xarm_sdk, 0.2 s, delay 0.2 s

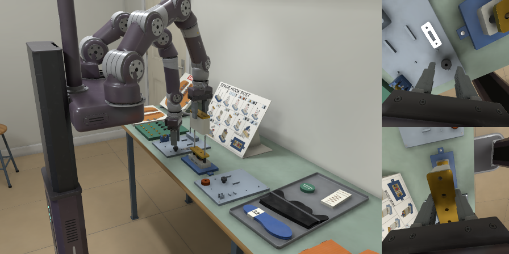R 444 -7 242, -1 0 -100, -100 0 1, 39. L 404 155 66, 1 0 -100, -64 -77 0, 42. Base. Camera -273 -1250 742, 44 82 -36, 88 -47 1
right.set_servo_cartesian([443.9, -6.5, 242.2, 179.7, -0.1, -89.8])
right.set_gripper_position(357)
left.set_servo_cartesian([403.9, 155.4, 66.1, -179.7, -0.2, -39.9])
left.set_gripper_position(382)
base.move(0.0, 0.0, 0.0)

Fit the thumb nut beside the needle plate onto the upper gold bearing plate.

right.set_servo_cartesian([444.5, -9.0, 244.4, 179.7, 0.0, -89.8])
right.set_gripper_position(4)
left.set_servo_cartesian([404.7, 153.6, 66.2, -179.7, -0.3, -39.9])
base.move(-0.1, 0.0, 0.0)
